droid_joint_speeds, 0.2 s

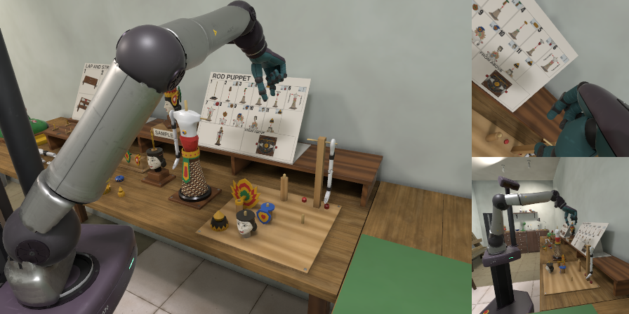R joints -17 39 67 63 -50 60 7, 446 497 365, 17 -4 -98, 41 91 3, 22, tips 15 21 124, 15 73 125, 7 43 74, -10 40 66, -21 40 59. Torso joints 586. Base. Camera 446 -422 592, -10 90 -42, 99 9 -4

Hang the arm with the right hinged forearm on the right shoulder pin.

[-0.01, 0.33, -0.17, -0.37, -0.07, -0.07, -0.43, 0.77, 0.000, 0.000, 0.000, 0.000, 0.000, 0.000, 0.000, 0.000, 0.000, 0.000, 0.000, 0.000, 0.000, 0.000, 0.000, 0.000, 0.000, 0.000, 0.00]
